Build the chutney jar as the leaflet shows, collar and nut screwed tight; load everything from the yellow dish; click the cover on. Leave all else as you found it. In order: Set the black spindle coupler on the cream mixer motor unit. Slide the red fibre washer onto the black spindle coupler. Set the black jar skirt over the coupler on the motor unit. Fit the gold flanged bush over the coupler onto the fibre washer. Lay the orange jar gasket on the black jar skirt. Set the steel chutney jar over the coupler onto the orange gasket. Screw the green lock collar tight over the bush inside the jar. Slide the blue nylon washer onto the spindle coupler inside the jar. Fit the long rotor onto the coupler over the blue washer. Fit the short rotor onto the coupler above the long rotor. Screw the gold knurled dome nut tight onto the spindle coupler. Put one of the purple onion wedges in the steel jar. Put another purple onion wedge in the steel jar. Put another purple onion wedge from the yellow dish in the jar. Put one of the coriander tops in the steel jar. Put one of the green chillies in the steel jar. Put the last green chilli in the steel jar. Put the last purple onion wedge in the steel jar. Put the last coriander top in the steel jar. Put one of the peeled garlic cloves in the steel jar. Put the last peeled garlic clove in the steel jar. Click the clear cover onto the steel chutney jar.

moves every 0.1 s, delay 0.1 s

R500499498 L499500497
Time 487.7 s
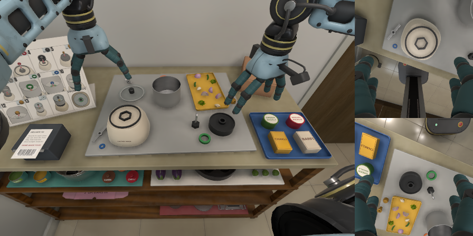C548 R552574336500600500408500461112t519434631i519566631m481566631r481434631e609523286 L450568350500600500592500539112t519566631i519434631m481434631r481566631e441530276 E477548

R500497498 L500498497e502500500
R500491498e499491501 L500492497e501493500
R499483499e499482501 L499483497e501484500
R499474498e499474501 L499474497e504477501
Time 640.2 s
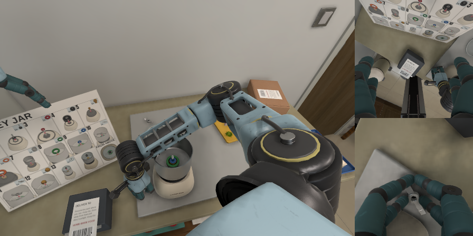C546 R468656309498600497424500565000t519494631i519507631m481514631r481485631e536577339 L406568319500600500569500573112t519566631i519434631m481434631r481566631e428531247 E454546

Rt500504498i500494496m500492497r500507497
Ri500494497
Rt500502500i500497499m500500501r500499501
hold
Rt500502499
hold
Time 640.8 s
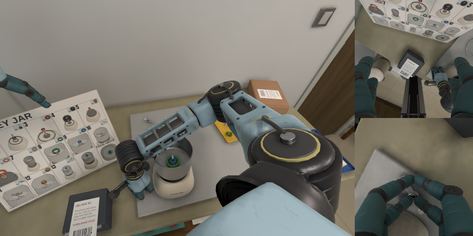C546 R468655309498600497424500565000t519494630i519507631m481508629r481490629e536576339 L406568319500600500569500573112t519566631i519434631m481434631r481566631e428531247 E454546

hold
R502500492500496500500
R504498485500492500500
R505498476500487500500
R507499469500484500500
R508499465500482500500i500497498
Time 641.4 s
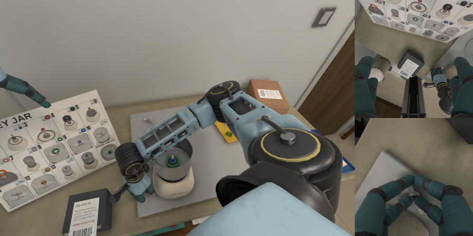C546 R469655305498600497418500558000t519494630i519507631m481509630r481489629e535577338 L406568319500600500569500573112t519566631i519434631m481434631r481566631e428531247 E454546

R508500465500481500500i500496498r500501500
R506500468500482500500
R505501474500485500500t500501501i500497501m500498502r500501502
R503501482499490500500r500501502
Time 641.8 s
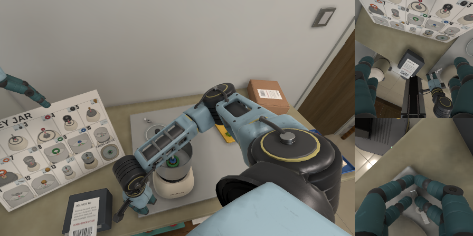C546 R471655295498600497409500540000t519494630i519507630m481509630r481490630e532579338 L406568319500600500569500573112t519566631i519434631m481434631r481566631e428531247 E454546

Rt500491500i500509500m500507501r500495501
Rt500487499i500512499m500511500r500491500
Rm500511499
Rt500494500m500507500
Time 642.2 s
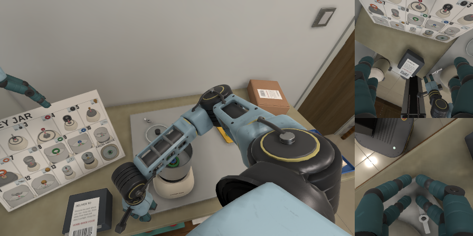C546 R472655292499600496406500534014t519484631i519515631m481515631r481485631e531579337 L406568319500600500569500573112t519566631i519434631m481434631r481566631e428531247 E454546

hold
Rm500501500
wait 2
R501491499501502500500
R501482499501506500500
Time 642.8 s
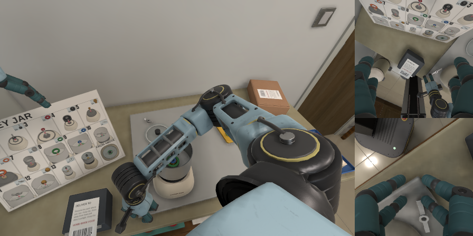C546 R472655292499600496406500534022t519481631i519519631m481519631r481481631e532579337 L406568319500600500569500573112t519566631i519434631m481434631r481566631e428531247 E454546

R501474500502518500500
R501471502504532500500
R500470503505547500500
R500471504506556501500
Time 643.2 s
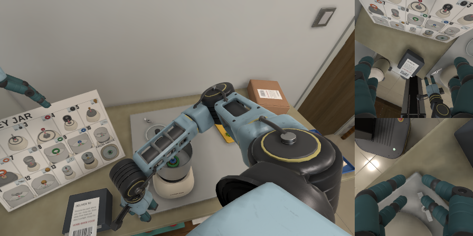C546 R472648292498600499416499554022t519481631i519519631m481519631r481481631e533577338 L406568319500600500569500573112t519566631i519434631m481434631r481566631e428531247 E454546

R501472505506561503500
R501472505507563504500
R501472505507564506500
R501472505506565507500
